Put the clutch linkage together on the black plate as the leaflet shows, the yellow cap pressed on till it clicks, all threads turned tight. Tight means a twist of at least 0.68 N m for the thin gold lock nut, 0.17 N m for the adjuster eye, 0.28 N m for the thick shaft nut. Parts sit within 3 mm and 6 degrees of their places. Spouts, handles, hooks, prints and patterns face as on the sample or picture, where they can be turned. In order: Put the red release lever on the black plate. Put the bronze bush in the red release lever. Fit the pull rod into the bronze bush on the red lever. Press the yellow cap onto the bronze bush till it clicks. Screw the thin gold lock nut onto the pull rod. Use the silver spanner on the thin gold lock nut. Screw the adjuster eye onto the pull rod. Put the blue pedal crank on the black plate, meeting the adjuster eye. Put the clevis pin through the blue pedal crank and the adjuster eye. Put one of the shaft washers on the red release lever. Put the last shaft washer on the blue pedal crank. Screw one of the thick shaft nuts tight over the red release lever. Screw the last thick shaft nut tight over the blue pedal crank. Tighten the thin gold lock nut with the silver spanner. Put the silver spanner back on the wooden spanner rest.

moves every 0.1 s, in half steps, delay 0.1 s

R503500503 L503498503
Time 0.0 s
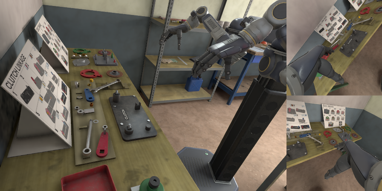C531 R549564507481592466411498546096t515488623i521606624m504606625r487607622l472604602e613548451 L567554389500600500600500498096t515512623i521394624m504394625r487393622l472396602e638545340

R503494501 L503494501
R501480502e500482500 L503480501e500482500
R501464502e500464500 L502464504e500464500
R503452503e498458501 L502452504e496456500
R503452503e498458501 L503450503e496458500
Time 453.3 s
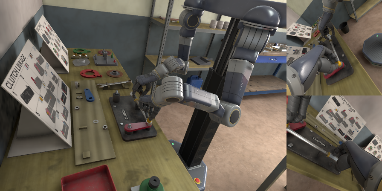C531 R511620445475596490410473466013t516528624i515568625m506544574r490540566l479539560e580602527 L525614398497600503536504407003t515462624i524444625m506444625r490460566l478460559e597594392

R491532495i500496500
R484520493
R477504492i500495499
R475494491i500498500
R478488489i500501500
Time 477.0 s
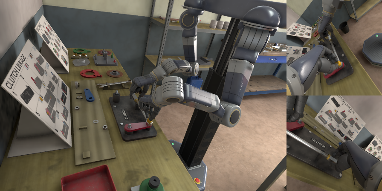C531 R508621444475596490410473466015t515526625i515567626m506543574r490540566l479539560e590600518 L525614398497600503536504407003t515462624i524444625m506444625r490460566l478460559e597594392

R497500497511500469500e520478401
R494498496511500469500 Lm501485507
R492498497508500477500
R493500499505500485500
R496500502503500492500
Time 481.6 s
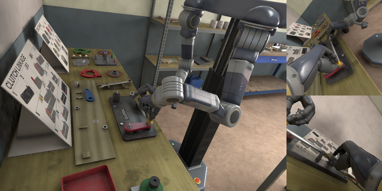C531 R509622445414539467463408486005t515533624i515560626m506545563r490542556l478541552e589600533 L525614398497600503536504407003t515462624i524444625m506444625r490460566l478460559e597594392

Rt500499500i500503500
Rt500498499i499504499
Rt500496499i499506499m500500501r500500501l500500501 Lm500486507
Rt501496500i500505500m500498504r500499504
Ri500503500m500497506l501498505
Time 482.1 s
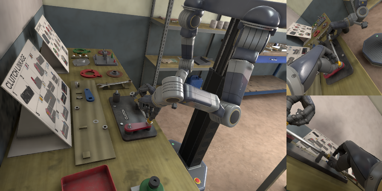C531 R509622444414539467464408486014t514527624i515567625m506545564r490542558l478541552e589600533 L525614398497600503536504407003t515462624i524444625m506444625r490460566l478460559e597594392

Rm500499505r500499507l500499504
Rt500501500i500499500m500500503l500499502 Lm501486507
Rt500501500m500500502r500500504l500500502
Rm500500502r500500502
Rm500500502r500500502
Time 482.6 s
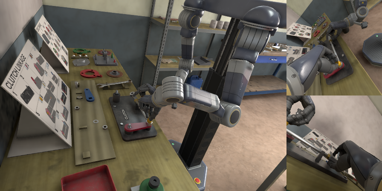C531 R509622444414539467463408486014t515527624i515567625m506543569r490541565l478540556e589600533 L525614398497600503536504407003t515462624i524444625m506444625r490460566l478460559e597594392

R499500498501500497500m500500502l500500502
R497498499503500490500m500500502
R497494499506500482500m500500502
R497494499511500474500m500500502e541488500
R497492499514500466500m500500502
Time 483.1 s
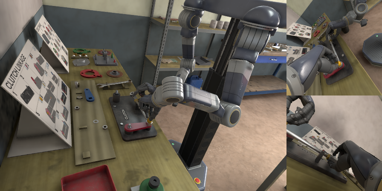C531 R509622444418548469455413483013t515527624i515567625m507543572r490540566l478540559e591599534 L525614398497600503536504407003t515462624i524444625m506444625r490460566l478460559e597594392

R497492499513500464500m500501502 Lm501485507
R497492499513500464500l501499501
R497492499513500464500
R497492497514500466500e555474434
R495490498513500469500e537480437
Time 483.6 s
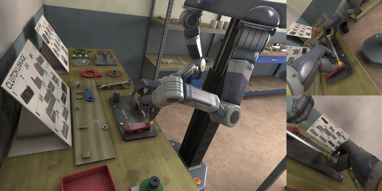C531 R509621445440576477428435473014t515527624i515567625m507544574r490540566l479539560e605595527 L525614398497600503536504407003t515462624i524444625m506444625r490460566l478460559e597594392

R493490499511500469500e495504466
R493494499512500467500e461522484 Lm502486507
R495496498513498464500e453522476
R497496497512498467500
R498498496510498472500 Lm501486507
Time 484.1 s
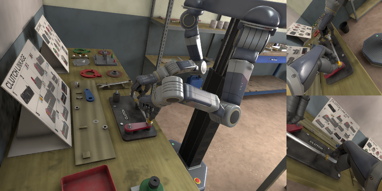C531 R508619444469594488412466467014t515527624i515567625m507544574r490540566l479539560e600596515 L525614398497600503536504407003t515462624i524444625m507444625r490460566l478460559e597594392

R499500498507498484500
R500500500502500495500
hold
hold
R489496494
